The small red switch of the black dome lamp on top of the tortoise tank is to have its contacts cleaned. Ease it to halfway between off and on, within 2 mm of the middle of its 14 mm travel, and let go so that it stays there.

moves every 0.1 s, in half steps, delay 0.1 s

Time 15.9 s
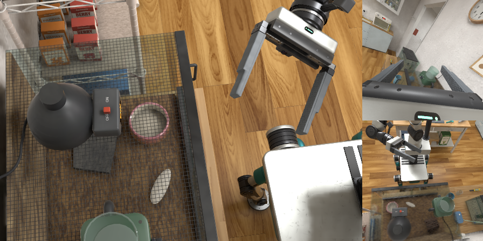C567 R541698337462512408414458530128e625643353

hold
R491500503501504496500
R477502507503512491500
R458504513503520484500
R443506519505526479500
R432510521506532475500
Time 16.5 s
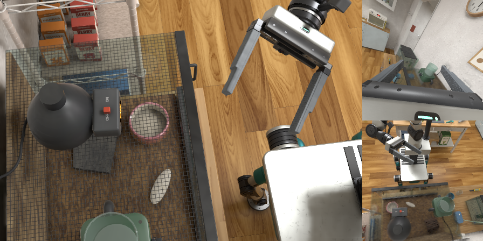C567 R535699339455517413414465538128e626643352

R428512525507534473500
R428514525508536471500
R428514525508536471500
R428516525508536471500
R431518523507534473500
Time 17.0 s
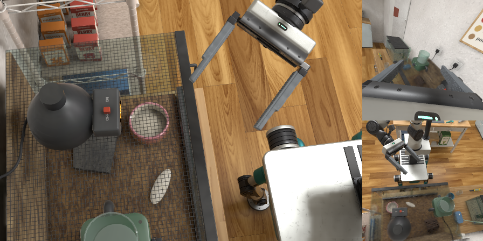C567 R520702344439533428421480557128e627643348

R431518523507534473500
R433520524507536473500
R433522524508536471500
R435524525510536472500
R435528523510534472500
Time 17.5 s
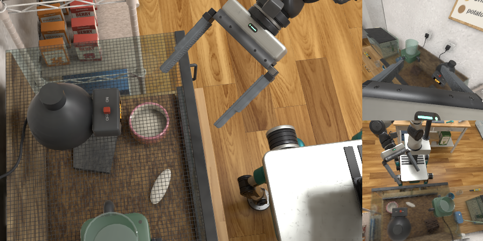C567 R505707349432551446435492575128e626643347

R437530523507536473500
R440532522507536473500
R440534522507536473500
R443536519507534473500
R444540517507534473500
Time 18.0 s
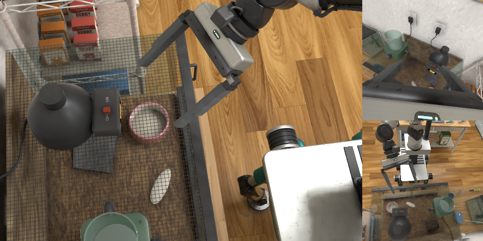C567 R492714354434568467455500589128e620644351

R448542516507536473500
R451546515510536472500
R456550513510536472500
R458554511508536471500
R467550510506532477500
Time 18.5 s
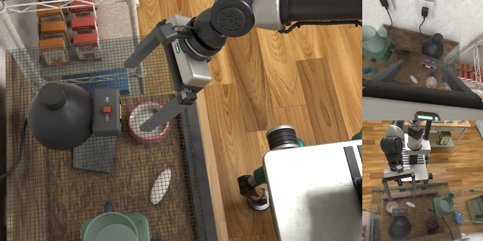C567 R481724356444582487479501598128e606648353

R477542507506524481500
R486528504504516489500
R493516502503510492500
hold
hold
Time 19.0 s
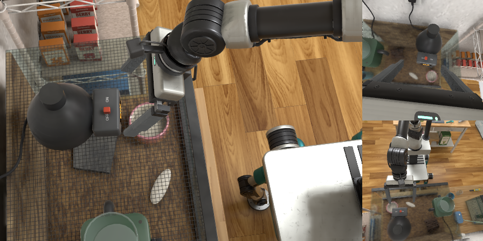C567 R478730357451587496492500600128e598650351

hold
hold
hold
R481516506500500500469
R460534512499500502460e460522518
R442558514500502500460
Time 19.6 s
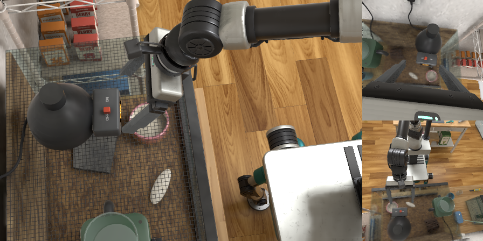C567 R475732358451587496492500600093e595652352

R437570513499502502460e434538509
R447568506500500500460e439536494
R459556503e454528487
R476536502
R487520500
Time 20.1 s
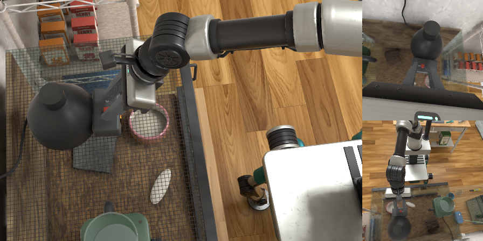C567 R465745360452587496492500600034e583659352

R494508500
hold
hold
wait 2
R500500500500500500466
hold
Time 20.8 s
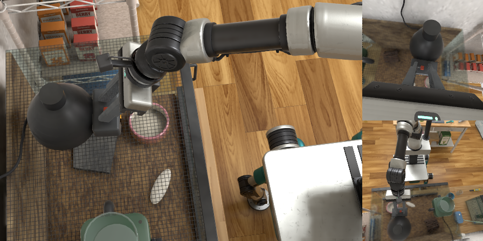C567 R464746360451587496492500600034e583660352

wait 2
R500504500
R498508499
R497510501
R499512504
R497512508
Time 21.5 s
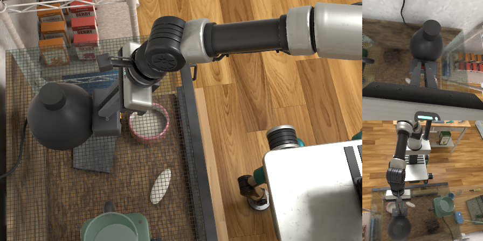C567 R464746360451587496492500600011e582660352

R497512509
R499508510
R499504508
R500500506
hold
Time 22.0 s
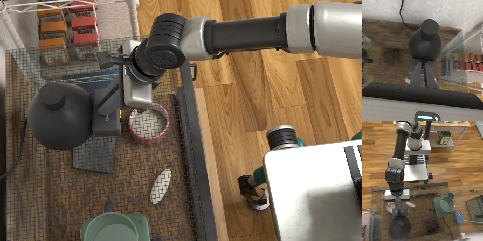C567 R464746361451587496492500600011e582660353

hold
hold
hold
R500500500
hold
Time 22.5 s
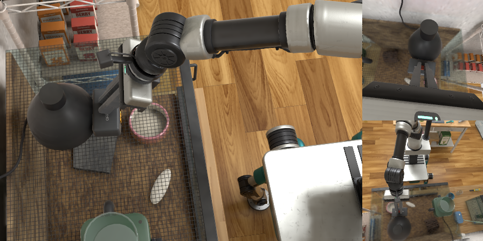C567 R464746362451587496492500600011e582660353

hold
R500500500500500500523
hold
hold
hold
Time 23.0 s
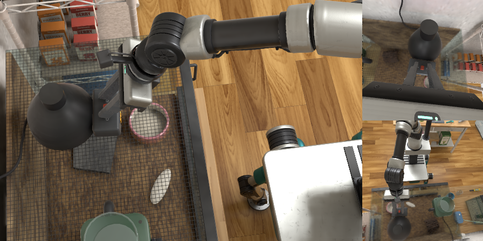C567 R464746362451587496492500600034e582660353

R504492499500500500516
R513480500
R527456503500500500539
R545432504
R558414505500500500540
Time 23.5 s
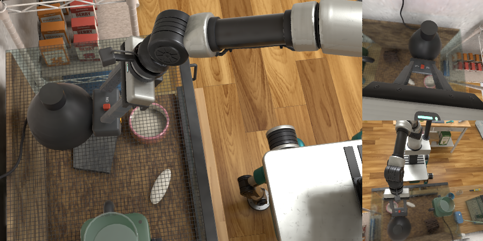C567 R467742362451587496492500600081e587656352

R566408503500500500538
R562416504
R552436503
R535458503
hold
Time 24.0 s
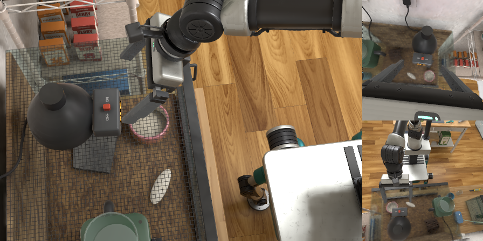C567 R479724363450587496492500600128e601649350

R506492500
hold
hold
hold
hold
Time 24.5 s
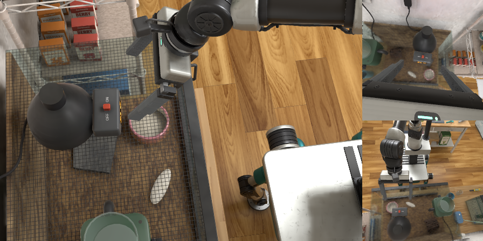C567 R481723363451587496492500600128e602649350

hold
hold
hold
hold
hold
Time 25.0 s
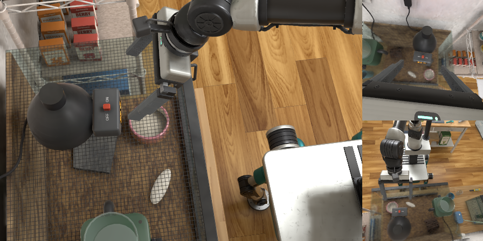C567 R481723363451587496492500600128e601649350

hold
hold
hold
hold
hold
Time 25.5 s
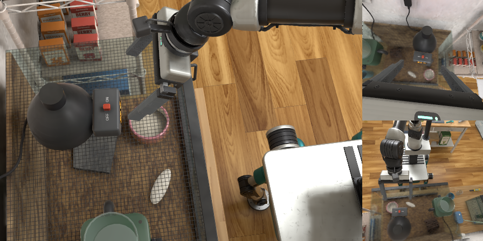C567 R481723363451587496492500600128e601649350

hold
hold
hold
hold
hold
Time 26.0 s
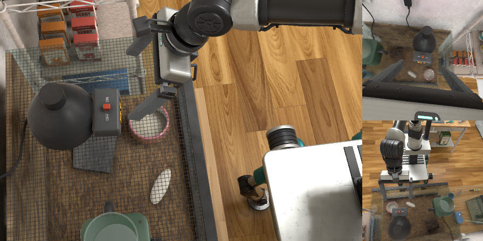C567 R481723363451587496492500600128e601649350

done
